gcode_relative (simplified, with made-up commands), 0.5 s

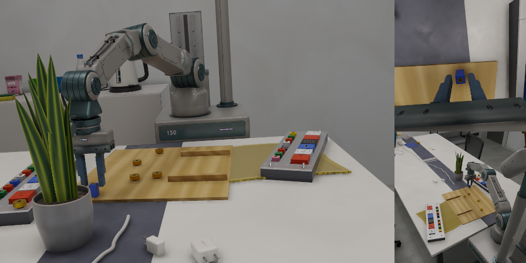R 732 -203 46, 0 0 -100, -5 -100 0, 31. Base. Camera 1643 87 355, -97 -4 -22, -3 100 -7

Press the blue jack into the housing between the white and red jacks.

G91 G1 X-0.5 Y0.1 Z-0.6 A0.0 B0.1 C0.5 S0.0
